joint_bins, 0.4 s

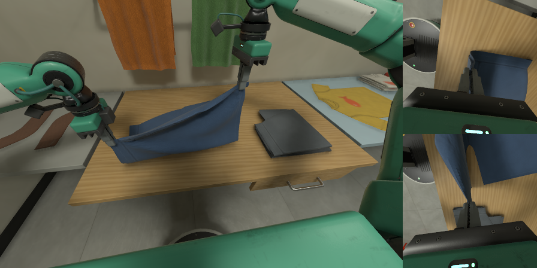R joints 119 43 -89 103 116 -104 -31, 515 -197 1057, 0 0 -100, 100 9 0, 2. L joints 111 55 -93 124 -73 94 -16, 453 228 931, 0 0 -100, 100 9 0, 4. Torso joints 459. Base. Head -9 46. Camera 133 -12 1252, 69 -10 -72, -15 -99 0

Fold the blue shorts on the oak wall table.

128 128 128 128 128 128 128 1 128 128 128 128 129 128 128 7 128 171 131 128 128 128
